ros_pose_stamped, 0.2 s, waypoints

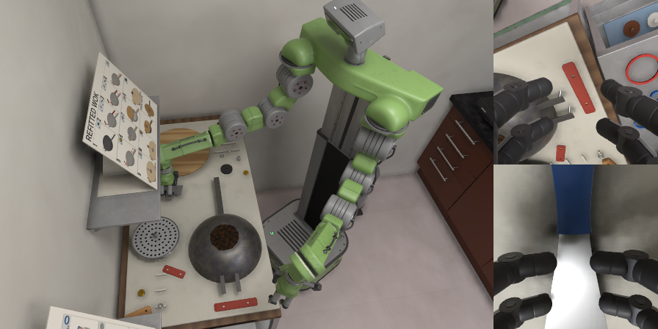R 612 -360 30, 0 0 -100, -66 -75 0, 23, tips 18 -21 130, 18 18 129, -18 26 130, -18 -27 130. L 581 319 232, 12 -16 -98, 79 61 0, 38, tips 18 27 147, 18 -27 147, -18 -27 147, -18 26 146. Base. Camera 912 538 1327, -40 -48 -78, -79 61 2
right_pose: {position: {x: 0.6124, y: -0.3596, z: 0.0298}, orientation: {x: -0.936, y: 0.351, z: 0.001, w: 0.002}}
right_gripper: {position: 0.0227}
right_thumb: {thumb_x: 0.0184, thumb_y: -0.0205, thumb_z: 0.1297}
right_index: {index_x: 0.0184, index_y: 0.0181, index_z: 0.1294}
right_middle: {middle_x: -0.0184, middle_y: 0.0255, middle_z: 0.1298}
right_ring: {ring_x: -0.0184, ring_y: -0.0270, ring_z: 0.1301}
left_pose: {position: {x: 0.5812, y: 0.3195, z: 0.2320}, orientation: {x: 0.441, y: 0.892, z: -0.046, w: 0.090}}
left_gripper: {position: 0.0381}
left_thumb: {thumb_x: 0.0184, thumb_y: 0.0273, thumb_z: 0.1469}
left_index: {index_x: 0.0184, index_y: -0.0269, index_z: 0.1467}
left_middle: {middle_x: -0.0184, middle_y: -0.0269, middle_z: 0.1467}
left_ring: {ring_x: -0.0184, ring_y: 0.0263, ring_z: 0.1462}
base: {forward: 0.0000, left: 0.0000, turn_left: 0.000}

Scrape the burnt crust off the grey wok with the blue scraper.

right_pose: {position: {x: 0.5871, y: -0.3390, z: 0.0368}, orientation: {x: -0.936, y: 0.351, z: 0.001, w: 0.002}}
right_gripper: {position: 0.0207}
right_thumb: {thumb_x: 0.0184, thumb_y: -0.0201, thumb_z: 0.1299}
right_index: {index_x: 0.0184, index_y: 0.0163, index_z: 0.1284}
right_middle: {middle_x: -0.0184, middle_y: 0.0224, middle_z: 0.1294}
right_ring: {ring_x: -0.0184, ring_y: -0.0219, ring_z: 0.1288}
left_pose: {position: {x: 0.5808, y: 0.3197, z: 0.2321}, orientation: {x: 0.441, y: 0.892, z: -0.046, w: 0.091}}
left_thumb: {thumb_x: 0.0184, thumb_y: 0.0272, thumb_z: 0.1470}
left_index: {index_x: 0.0184, index_y: -0.0266, index_z: 0.1463}
left_middle: {middle_x: -0.0184, middle_y: -0.0266, middle_z: 0.1463}
left_ring: {ring_x: -0.0184, ring_y: 0.0266, ring_z: 0.1463}
